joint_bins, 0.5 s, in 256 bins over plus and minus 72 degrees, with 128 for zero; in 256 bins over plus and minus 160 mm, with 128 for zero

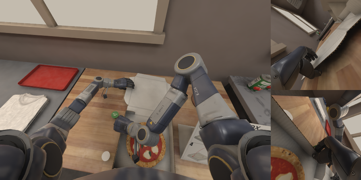R joints -3 84 -134 123 1 -65 77, 271 76 73, 43 4 -90, 14 98 11, 0, tips 15 40 124, 21 52 124, 4 52 125, -13 53 121, -28 50 110. L joints 29 46 -63 44 121 -68 -117, 568 45 37, 25 -58 -77, 12 81 -57, 44, tips 15 -17 124, 21 -76 125, 4 -76 125, -12 -77 121, -28 -79 109. Torso joints 597. Base. Head 0 54. Camera 107 1 649, 59 0 -81, 0 -100 0

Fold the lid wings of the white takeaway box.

128 128 128 128 128 128 128 0 128 128 128 128 128 128 128 128 128 128 128 128 128 128 128 128 128 128 128 128 129 128 98 128 125 128 128 131 128 128 132 128 128 131 128 128 131 128 128 128 128 128 128 128
